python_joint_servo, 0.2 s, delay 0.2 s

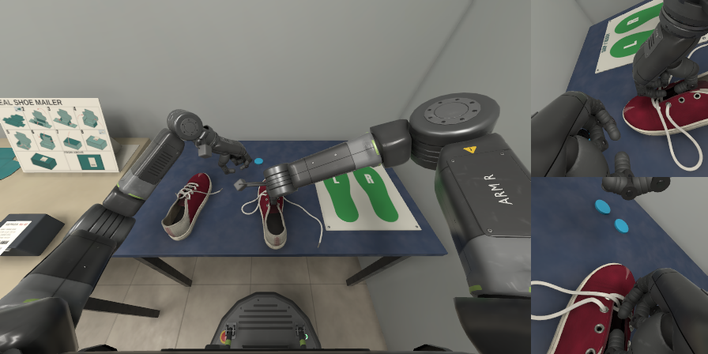R joints 101 16 -121 107 52 -66 103, 463 -26 76, -6 -5 -100, 100 4 -6, 6, tips 18 31 106, 18 61 108, 6 43 75, -10 40 66, -21 39 60. L joints 55 28 -38 93 71 -84 -17, 509 95 160, -8 -4 -100, -46 89 0, 6, tips 18 -32 107, 18 -62 108, 6 -44 74, -10 -40 66, -21 -39 59. Torso joints 275. Base. Head 0 46. Camera 101 1 602, 66 0 -76, 0 -100 0
right.servo_j([1.771, 0.280, -2.117, 1.870, 0.904, -1.150, 1.799])
right.gripper.move(0.006)
right.move_thumb(0.018, 0.031, 0.106)
right.move_index(0.018, 0.061, 0.108)
right.move_middle(0.006, 0.043, 0.075)
right.move_ring(-0.010, 0.040, 0.066)
right.move_little(-0.021, 0.039, 0.060)
left.servo_j([0.964, 0.487, -0.672, 1.618, 1.240, -1.471, -0.299])
left.gripper.move(0.006)
left.move_thumb(0.018, -0.032, 0.107)
left.move_index(0.018, -0.062, 0.108)
left.move_middle(0.006, -0.044, 0.074)
left.move_ring(-0.010, -0.040, 0.066)
left.move_little(-0.021, -0.039, 0.059)
torso.move(0.275)
base.move(0.000, 0.000, 0.000)
head.move(-0.001, 0.800)

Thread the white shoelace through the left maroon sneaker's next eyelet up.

right.servo_j([1.761, 0.282, -2.121, 1.868, 0.891, -1.147, 1.802])
right.gripper.move(0.004)
right.move_thumb(0.018, 0.033, 0.106)
right.move_index(0.018, 0.061, 0.107)
right.move_ring(-0.010, 0.041, 0.066)
right.move_little(-0.020, 0.039, 0.060)
left.move_ring(-0.010, -0.040, 0.065)
